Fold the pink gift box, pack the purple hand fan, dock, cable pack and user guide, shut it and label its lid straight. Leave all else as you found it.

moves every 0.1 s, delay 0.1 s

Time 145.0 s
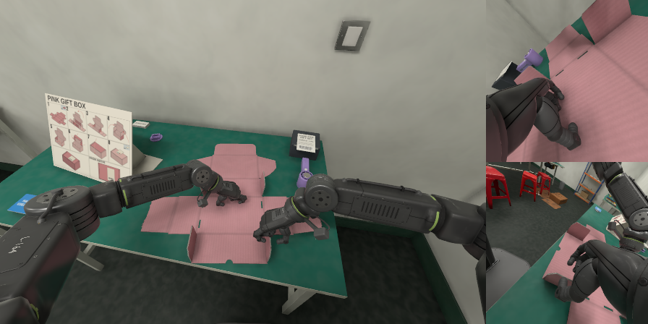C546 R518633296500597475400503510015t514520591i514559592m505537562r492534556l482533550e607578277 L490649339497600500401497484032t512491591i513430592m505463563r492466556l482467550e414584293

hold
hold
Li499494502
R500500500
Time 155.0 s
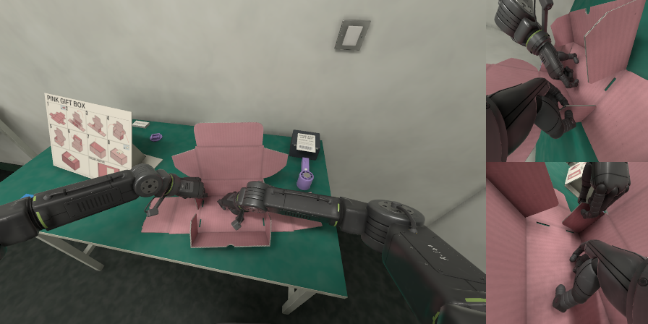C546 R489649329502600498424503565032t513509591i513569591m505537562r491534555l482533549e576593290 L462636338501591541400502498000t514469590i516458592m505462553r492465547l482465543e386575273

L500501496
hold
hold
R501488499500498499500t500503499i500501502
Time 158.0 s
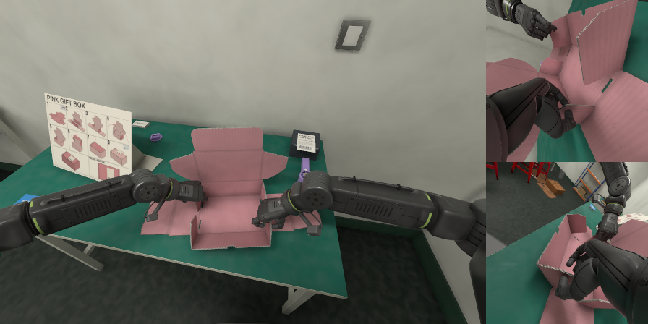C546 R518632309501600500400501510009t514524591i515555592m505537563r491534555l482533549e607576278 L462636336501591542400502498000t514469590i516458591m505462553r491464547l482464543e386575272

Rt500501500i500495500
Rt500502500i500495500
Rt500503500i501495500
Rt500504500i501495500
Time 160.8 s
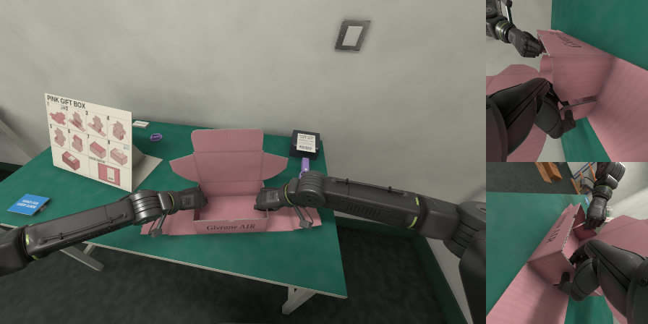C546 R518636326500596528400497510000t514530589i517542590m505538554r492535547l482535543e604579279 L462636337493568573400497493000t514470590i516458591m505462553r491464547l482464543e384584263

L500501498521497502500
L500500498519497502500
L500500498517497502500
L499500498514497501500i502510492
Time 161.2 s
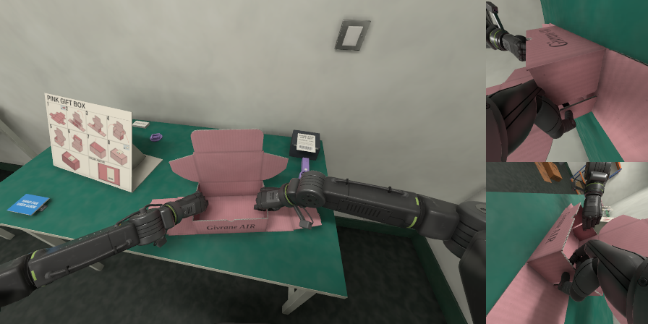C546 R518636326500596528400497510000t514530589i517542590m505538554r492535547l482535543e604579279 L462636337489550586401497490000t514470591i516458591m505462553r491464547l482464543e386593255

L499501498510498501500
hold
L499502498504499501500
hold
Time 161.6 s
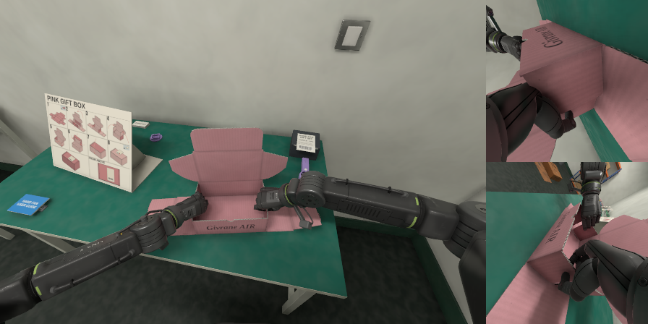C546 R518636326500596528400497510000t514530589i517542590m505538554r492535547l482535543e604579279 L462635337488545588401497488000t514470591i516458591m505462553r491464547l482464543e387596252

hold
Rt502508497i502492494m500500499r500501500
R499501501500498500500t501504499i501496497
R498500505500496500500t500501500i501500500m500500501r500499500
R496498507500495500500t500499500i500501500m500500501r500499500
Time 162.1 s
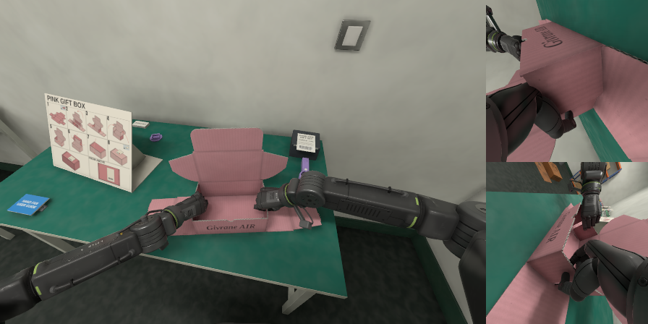C546 R517636327500596528400497508000t514530590i517542590m505538553r492536547l482535543e604579280 L462635337487545588401497487000t514470591i516458591m505462553r491464547l482464543e386596252

R495497505t500498500i499502501 L500502499
R494492502t500497500i499502500
R494486499t500497500i499503500
R496478498t500492500i499512500m500499503r500500503l500498502
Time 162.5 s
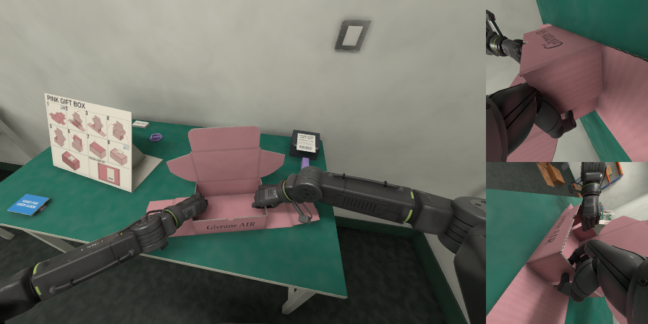C546 R516634328499596528400497505001t514527590i517544591m505538554r492535547l482535543e603578281 L462635337487546588401497487000t515470591i516458591m505462553r491464547l482464543e387596252

R499472499t499488501i498517501m500499505r500499503l500499502
R513470503494502503500t498485502i497520501m500499506r500499506l501498505
R533473510483504509500t498486504i497516501m500500505l500499503
R551479515477505513500t499492501i498510500m500500504
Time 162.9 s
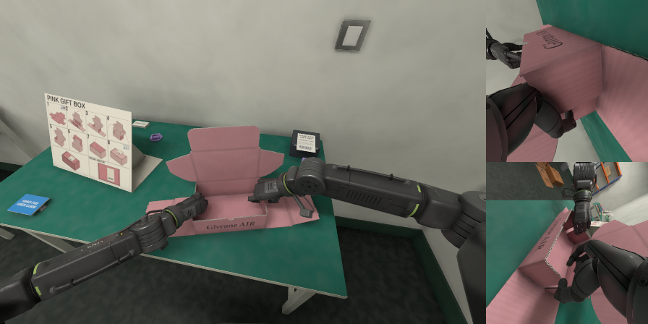C546 R518625329497597524400496506023t513514591i514562592m505537559r492534552l482534546e606573280 L462635337487545588401497487000t515470591i516458591m505462553r491464547l482464543e387596252

R561487516480504515500t499497499r500500502l500499502
R564497513488503514500r500500502
R565507510495502511500t501500499l501500503e518503474
R561519508499501509500t501500500l500500501e513506478
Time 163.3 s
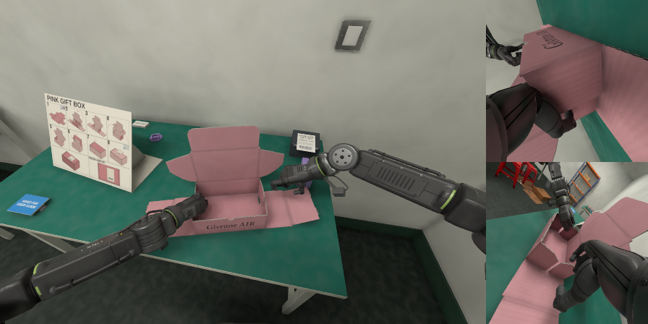C546 R538621333481598503403481513032t512509591i513569591m505537562r492533555l482532549e613573271 L462635337487545588401497487000t515470591i516458591m505462553r491464547l482464543e386596252

R553532506501500506500l500500501e506511485
R541545504501500504500e499518491
R529555502e492523498
R516554500e488523503
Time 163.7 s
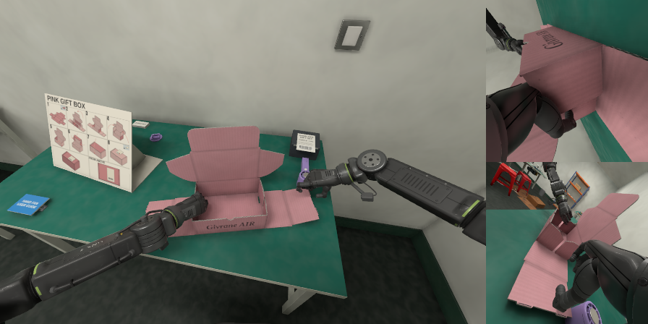C546 R556633336473596504405473513032t513509591i513569591m505537562r492534555l482532550e614578267 L462635337487545588401497487000t515470591i516458591m505462553r491464547l482464543e386596252

R504543499
R492527499
R482513498501500501500
R481498498501500505500
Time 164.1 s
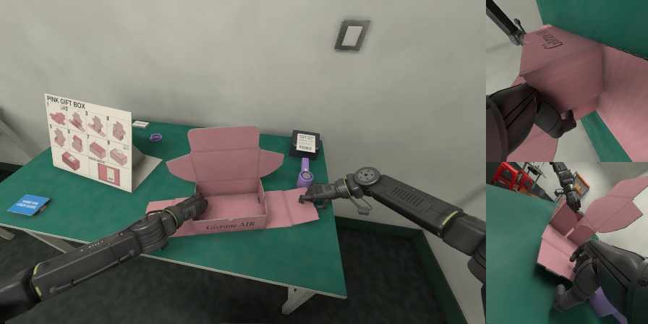C546 R557648335473596504405473513032t513509591i513569591m505537562r492534555l482532550e610584268 L462635337487545588401497487000t515470591i516458591m505462553r491464547l482464543e386596252

R487485498502500510500
R492472499502500514500
R492461498502500515500
R485451498501500513500e509490495
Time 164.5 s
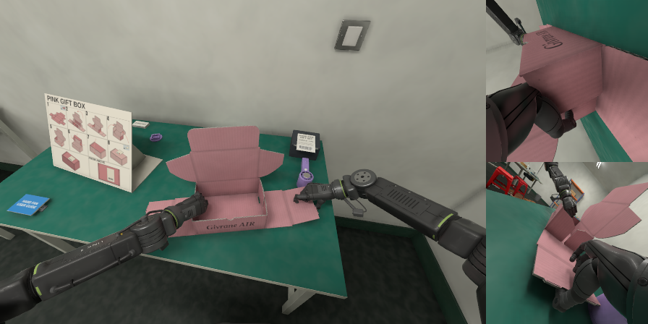C546 R552642335461592506409461512032t513509591i513569591m505537562r492534555l482532550e611585266 L462635337487545588401497487000t515470591i516458591m505462553r491464547l482464543e386596252

R475443498501500510500e509485499
R462442498e505483505
R449445497500500501500e500483512
R438454496499500496500e492484522
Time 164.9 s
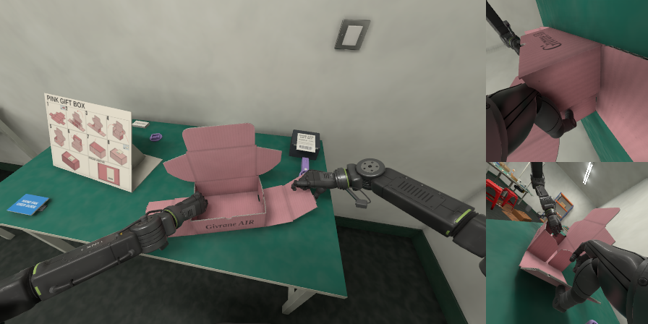C546 R542622335452588507413452512032t513509591i513569591m505537562r492534555l482532550e613579267 L461635337487545588401497487000t515470591i516458591m505462553r491464547l482464543e386596252

R431465496499500493500e485483531
R428478496499500490500e476483539
R427490496499500487500e466484545
R429503496498500485500e459485546
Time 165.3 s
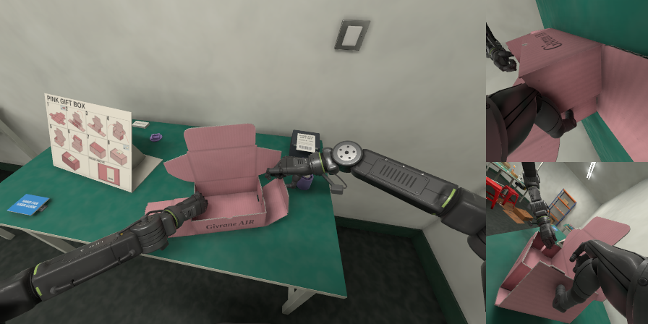C546 R519612334461592505409461513032t513509591i513569591m505537562r492534555l482532550e606573280 L462635337487545588401497487000t515470591i516458591m505462553r491464547l482464543e387596252

R434513496498500485500t500501499e453488544
R443523497499500486500e453492537
R454530497499500486500
R467534498499501487500
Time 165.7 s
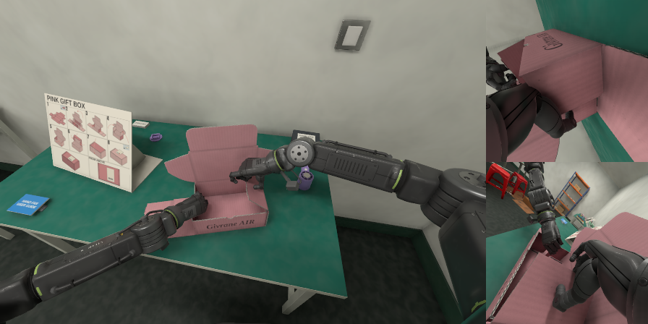C546 R497617333478598503403478513031t513509591i513569591m505537562r492534555l482532550e590570294 L462635337487545588401497487000t515470591i516458591m505462553r491464547l482464543e387596252

R480535498499501489500
R491534499499501491500t500499500
R499532499499500493500
R502525499500500495500
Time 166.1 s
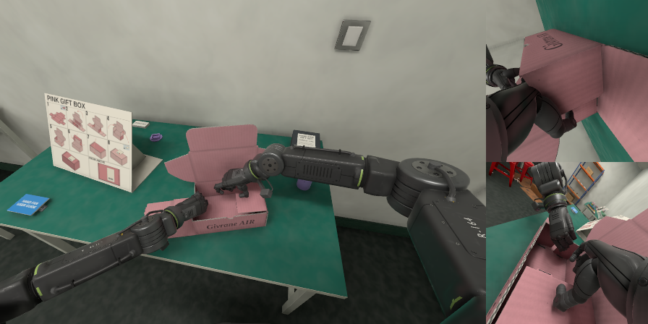C546 R491629333492600501401491514031t513509591i513569591m505537562r492534555l482532550e581572298 L462635337487545588401497487000t515470591i516458591m505462553r491464547l482464543e387596252

R502515499
R503494499501500501500
R507467499501500507500e517488496
R521449500502500512500
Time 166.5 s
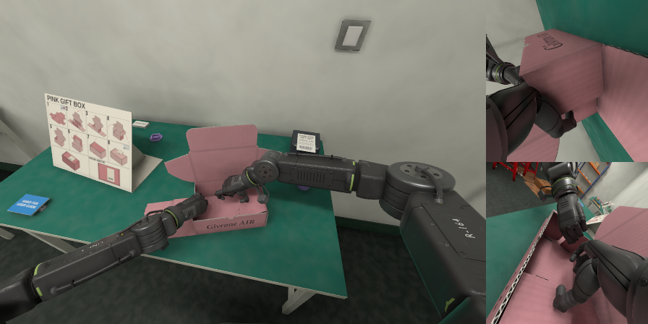C546 R492632333494600501401494514032t512509591i513569591m505537562r492534555l482532550e582572297 L462635337487545588401497487000t515470591i516458591m505462553r491464547l482464543e387596252

R541443501502500515500
R560452501502500517500
R573467502502500517500
R576485502502500517500
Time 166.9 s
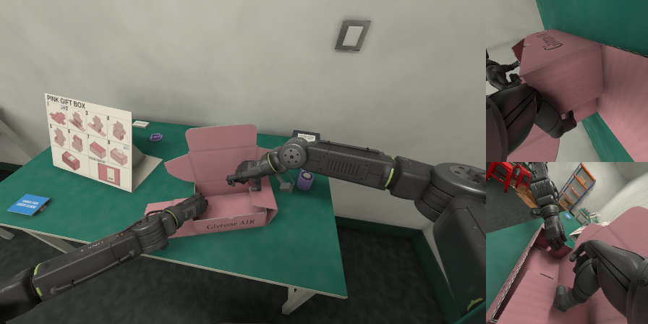C546 R506614333476597504404476513032t513509591i513569591m505537562r492534555l482532550e601570286 L462635337487545588401497487000t515470591i516458591m505462553r491464547l482464543e387596252

R574500502501500516500e539515453
R567502499501499512500e530509460
R558493494501499507500e525498467
R551482490e523489470
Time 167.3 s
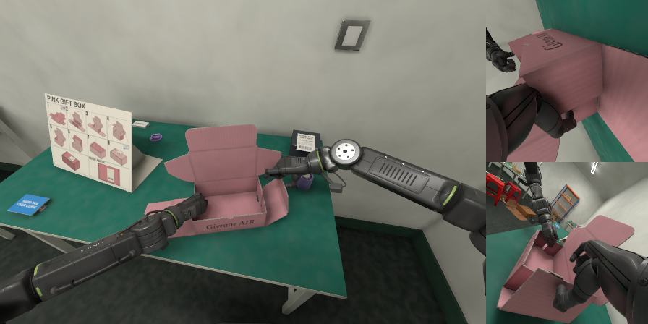C546 R530612334460591506410459513032t513509591i513569591m505537562r492534555l482532550e613573270 L462635337487545588401497487000t515470591i516458591m505462553r491464547l482464543e386596252

R547476487500500501500
R537479488
R522487492
hold
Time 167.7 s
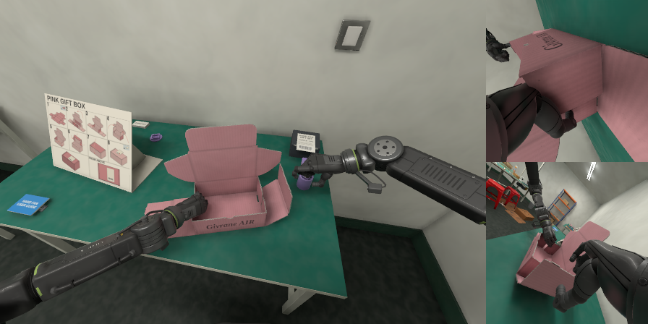C546 R545605330458591507410458512032t513509591i513569591m505537562r492534555l482532550e620568261 L462635337487545588401497487000t515470591i516458591m505462553r491464547l482464543e387596252

hold
hold
hold
hold
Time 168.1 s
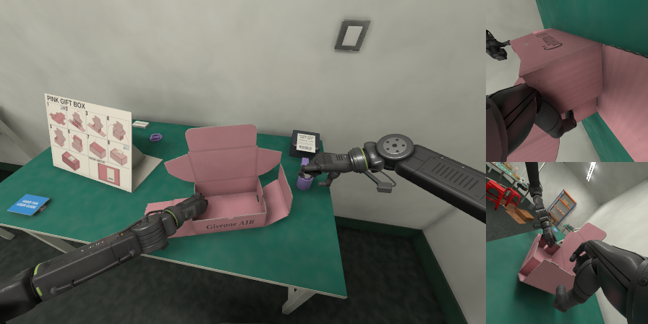C546 R547604329458591506410458512032t513509591i513570592m505537562r492534555l482532550e620568261 L462635337487545588401497487000t515470591i516458591m505462553r491464547l482464543e387596252

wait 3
Rt500500501i500501502m500500501
Rt501497506i500505508m499500510r500499504l501500501
Rt502491511i502512512m499508527r499502523l501498512
Rt501485512i504515511m498532540r497523542l499508532
Rt499484507i504513505m499550533r496546543l494535540
Rt500489502i504505502m499545517r498554525l493553526
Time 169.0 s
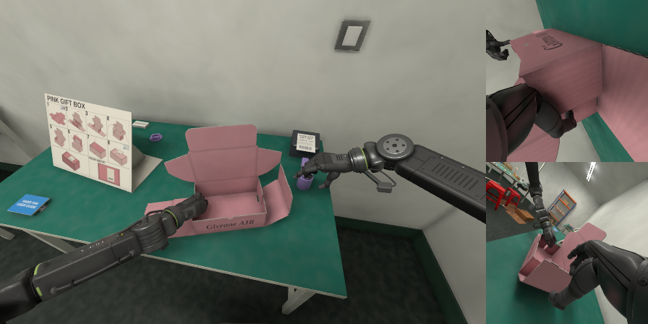C546 R547604329458591506410458512068t514494604i516587605m504562603r489551596l482538581e620568261 L462635337487545588401497487000t515470591i516458591m505462553r491464547l482464543e387596252

Rt499495499i502502499m500524502r500534507l494544508
Ri501501500m500510499r501518498l498524495
Rr501507498l500511495
R505501506500496502500t499504501i500492501m500495500r500498499l501500500
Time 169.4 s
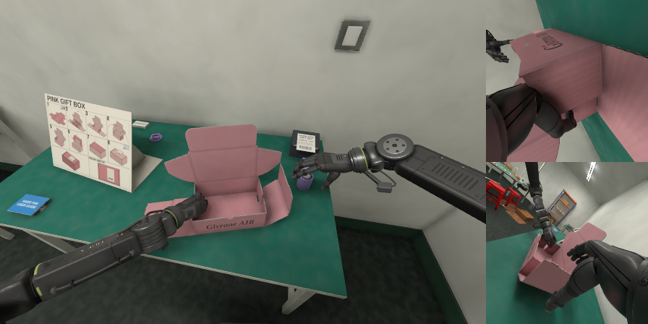C546 R547604329458591506410458512081t513490603i518589604m503589605r489588602l476583589e620568261 L462635337487545588401497487000t515470591i516458591m505462553r491464547l482464543e387596252

R516504518500490505500t500507501i500492501m500495500r500496500
R521514525500486507500t500508501r500495500
R518527522500488506500t500503501i500500501r500496500
R510539513500492504500t500511501i500495501m500497500
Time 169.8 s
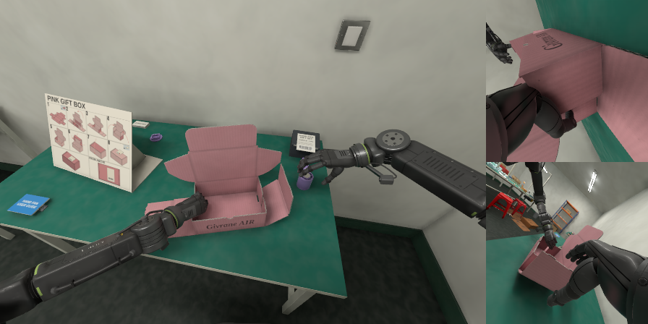C546 R553609336451587500413451501073t513497605i518582605m503584605r489583602l477582589e614573269 L462635337487545588401497487000t515470591i516458591m505462553r491464547l482464543e387596252

R503545506t500501500i500499500m500498500e484519513
R488538500t500506501i500498500e488515508
R468520496t501518500i500492501m500494500e491510506
R449503493501500499500t500497499i500501499m500499500e492506507 Lt501490495i502509493
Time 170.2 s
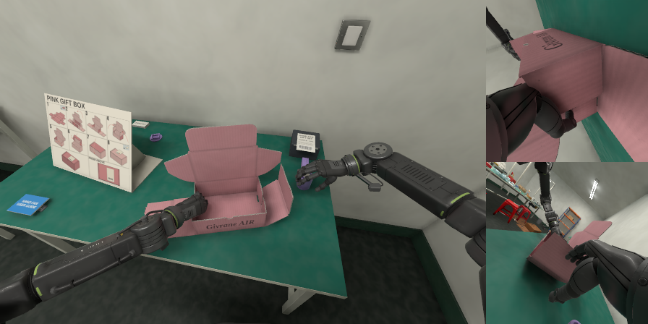C546 R550622337450586498414450498063t513504606i518578606m503581605r489581602l477582589e609579272 L461635337487545588401497487000t515470591i516458591m505462553r491464547l482464543e386596252

R439492491e492502509
R436493491
R437499491i500504500
R442508491i500502500
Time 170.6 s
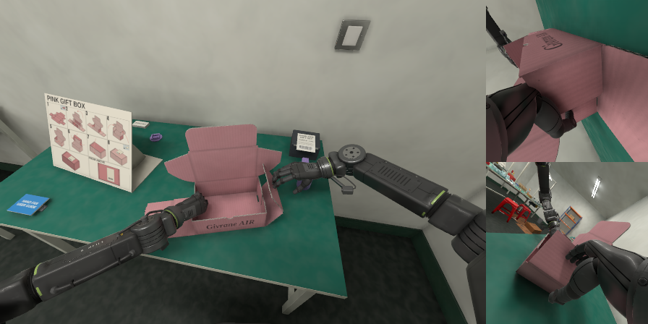C546 R528620335451587499413451497069t513499604i518580605m503581605r489581602l477582589e606581276 L462635337487545588401497487000t515470591i516458591m505462553r491464547l482464543e387596252

R450515492
R461519494
R472521495e484512508
R481520497500500496500e488504508
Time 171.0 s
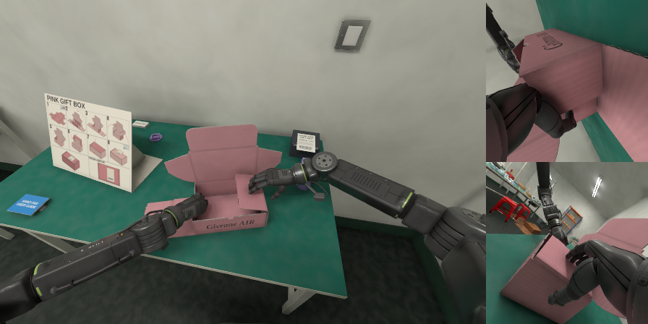C546 R513627333450587498413450497070t513498604i518581605m503581605r489581602l477582589e599586280 L462635337487545588401497487000t515470591i516458591m505462553r491464547l482464543e387596252

R486517498501500489500e490493513
R490515498501500483500
R493515498501500481500i500499500
R497516499501500482500
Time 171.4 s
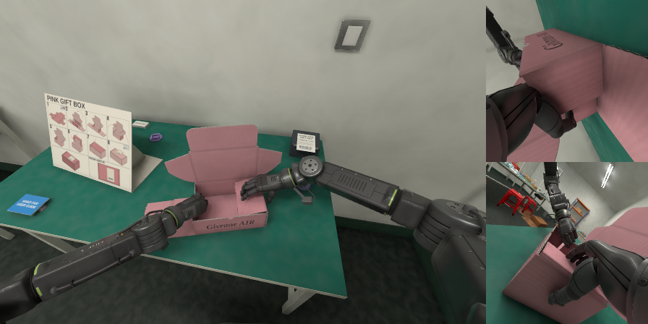C546 R510633332465594499406465497071t513498604i518581605m503581605r489581602l477582589e596583284 L462635337487545588401497487000t515470591i516458591m505462553r491464547l482464543e387596252

R500516500501500485500
R502512500501500489500
R502507500
hold
